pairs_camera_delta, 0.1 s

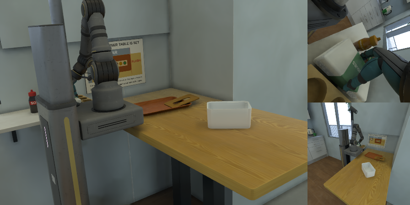R -437 -19 1551, -8 88 46, -83 20 -53, 81, tips 12 -10 103, 18 87 105, 4 84 105. Base. Camera 414, -6 -96 -26

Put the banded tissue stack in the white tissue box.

position x=+0 y=+0 z=+0 grip=-13 thumb thumb_x=+0 thumb_y=+14 thumb_z=+4 index index_x=+0 index_y=-8 index_z=+3 middle middle_x=+0 middle_y=-6 middle_z=+0 | base forward=+0 left=+0 turn_left=+0.0
